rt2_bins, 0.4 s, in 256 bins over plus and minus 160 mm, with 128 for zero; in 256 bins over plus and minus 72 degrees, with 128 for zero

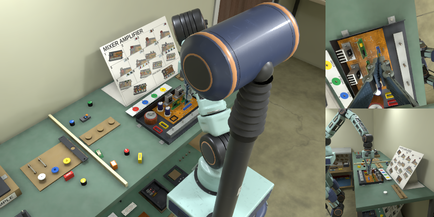R 425 -321 935, 0 0 -100, -100 -1 0, 0. Base. Camera -273 573 1904, 51 -53 -68, -72 -70 1

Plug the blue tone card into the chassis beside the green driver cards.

0 129 129 117 129 128 128 255 128 128 128
